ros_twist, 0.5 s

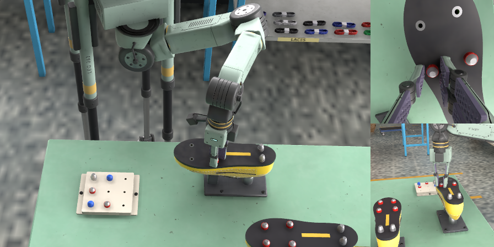R 681 76 155, 0 0 -100, -77 64 0, 22. Base. Camera 1589 -390 1460, -61 25 -76, 34 94 4

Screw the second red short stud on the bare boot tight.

twist: {linear: {x: 0.002, y: 0.001, z: -0.001}, angular: {x: 0.00, y: 0.01, z: 1.98}}
gripper: {position: 0.022}
cmd_vel: {linear: {x: 0.000, y: 0.000}, angular: {z: 0.000}}
